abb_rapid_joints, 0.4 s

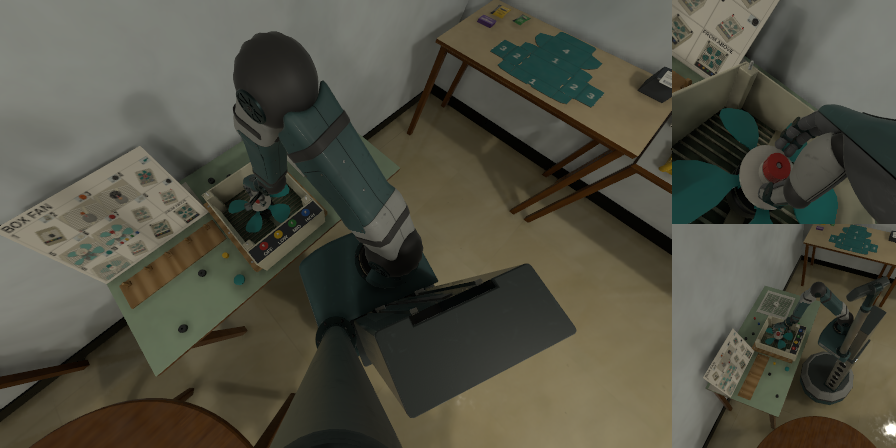R joints -32 36 129 -23 15, 455 275 846, -5 15 -99, 94 34 0, 46, tips 14 16 124, 24 77 125, 6 78 126. Torso joints 647. Base. Camera -8 153 1573, 34 -13 -93, -37 -93 0
MoveAbsJ [-32.1,36.3,128.6,-23.1,15.0], vmax, fine, tool0;
g_MoveTo 46.5;
Set_thumb [14.5,15.6,124.5];
Set_index [24.3,76.7,125.3];
Set_middle [6.2,77.5,125.7];
Set_torso [647.5];
Set_base [0.0,0.0,0.0];

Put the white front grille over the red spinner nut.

MoveAbsJ [-26.3,30.3,128.3,-16.8,16.0], vmax, fine, tool0;
g_MoveTo 61.3;
Set_thumb [15.2,8.8,124.5];
Set_index [23.3,84.7,125.3];
Set_middle [6.4,85.5,125.7];
